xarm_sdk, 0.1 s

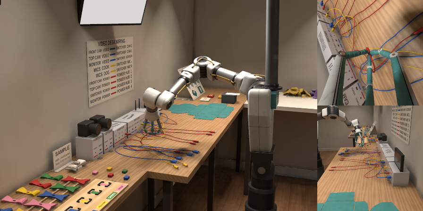R 620 -213 93, 21 -55 -81, -28 76 -58, 6, tips 0 -15 200, 6 3 199, -7 2 199. Base. Camera -146 1704 717, 35 -91 -22, -93 -36 0
arm.set_servo_cartesian([620.0, -213.2, 92.9, -144.2, 0.2, -159.3])
arm.set_gripper_position(29)
arm.move_thumb(0.0, -14.6, 200.1)
arm.move_index(6.1, 2.6, 198.8)
arm.move_middle(-6.7, 1.7, 199.2)
base.move(0.0, 0.0, 0.0)

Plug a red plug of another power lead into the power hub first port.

arm.set_servo_cartesian([671.7, -198.3, 87.1, -136.2, 0.0, -128.2])
arm.set_gripper_position(0)
arm.move_thumb(0.0, -6.0, 197.5)
arm.move_index(1.7, -4.9, 195.8)
arm.move_middle(-2.6, -3.8, 196.9)
base.move(0.0, 0.1, 0.0)
